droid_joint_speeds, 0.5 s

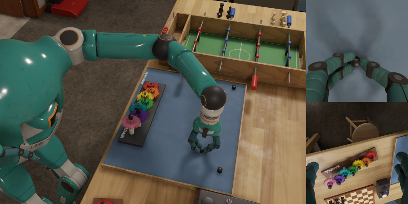R joints 125 110 -53 133 130 -91 -38, 334 -250 250, 16 23 -96, -17 96 20, 126, tips 0 -75 146, 12 74 147, -12 74 147. L joints 104 60 -65 74 -90 94 49, 614 247 32, -4 -1 -100, 98 20 -4, 7, tips 0 13 146, 12 -11 147, -12 -12 147. Torso joints 361. Base. Camera 855 -462 952, -38 61 -70, 85 53 0

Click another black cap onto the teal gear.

[-0.01, 0.00, -0.01, 0.00, -0.01, 0.01, -0.01, 0.00, 0.000, 0.000, 0.000, 0.000, 0.000, 0.000, 0.000, 0.000, 0.000, -0.01, 0.43, 0.14, 0.80, 0.24, 0.12, 0.48, 1.00, 0.000, 0.000, 0.000, 0.000, 0.000, 0.000, 0.000, 0.000, 0.000, 0.003, 0.000, 0.000, 0.000]
